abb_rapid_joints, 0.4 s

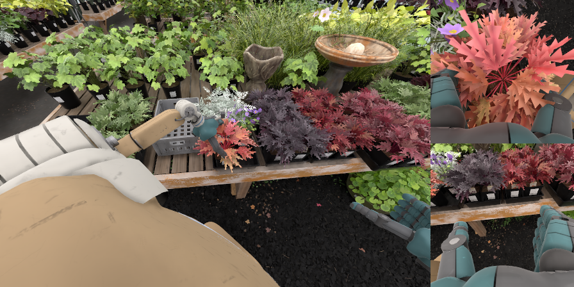R joints 5 41 90 90 -52 38, 580 -322 829, 62 61 -48, 65 -75 -11, 156, tips 0 -96 181, 43 93 184, 14 93 184, -14 93 184, -43 93 184. L joints -1 45 108 -116 71 -122, 481 341 795, 41 -38 -83, -68 -73 0, 143, tips 0 86 180, 43 -83 183, 14 -83 183, -14 -83 183, -43 -83 183. Torso joints 486. Camera 84 49 1379, 49 41 -77, 64 -77 0
T_ROB_R: MoveAbsJ [5.4,40.8,89.8,89.7,-52.4,37.7], vmax, fine, tool0;
T_ROB_R: g_MoveTo 156.4;
T_ROB_R: Set_thumb [0.0,-95.8,180.6];
T_ROB_R: Set_index [42.7,92.8,183.7];
T_ROB_R: Set_middle [14.2,92.8,183.7];
T_ROB_R: Set_ring [-14.2,92.8,183.7];
T_ROB_R: Set_little [-42.7,92.8,183.7];
T_ROB_L: MoveAbsJ [-0.9,45.2,108.3,-116.3,70.9,-121.6], vmax, fine, tool0;
T_ROB_L: g_MoveTo 142.9;
T_ROB_L: Set_thumb [0.0,85.9,180.3];
T_ROB_L: Set_index [42.7,-82.9,183.5];
T_ROB_L: Set_middle [14.2,-82.9,183.5];
T_ROB_L: Set_ring [-14.2,-82.9,183.5];
T_ROB_L: Set_little [-42.7,-82.9,183.5];
Set_torso [485.8];

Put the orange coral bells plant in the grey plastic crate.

T_ROB_R: MoveAbsJ [5.4,40.8,89.7,89.8,-52.4,37.6], vmax, fine, tool0;
T_ROB_L: MoveAbsJ [-1.6,41.2,105.0,-119.1,69.7,-125.2], vmax, fine, tool0;
T_ROB_L: g_MoveTo 143.2;
T_ROB_L: Set_thumb [0.0,86.1,180.1];
T_ROB_L: Set_index [42.7,-83.1,183.0];
T_ROB_L: Set_middle [14.2,-83.1,183.0];
T_ROB_L: Set_ring [-14.2,-83.1,183.0];
T_ROB_L: Set_little [-42.7,-83.1,183.0];
